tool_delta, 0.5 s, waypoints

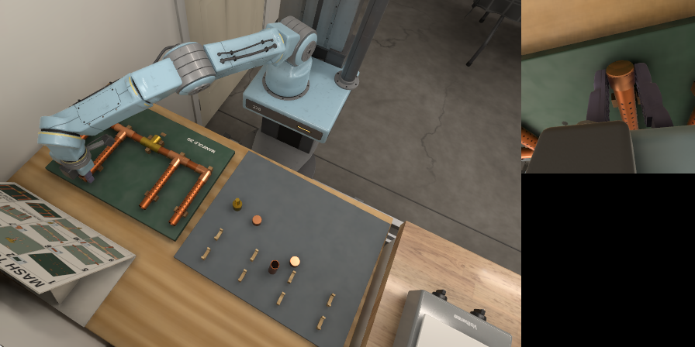R -421 843 426, -5 100 -7, -88 -1 47, 26. Base. Camera 883, 6 88 47, 100 -7 0

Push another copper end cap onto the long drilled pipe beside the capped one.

R490500500500499500475 B500500500
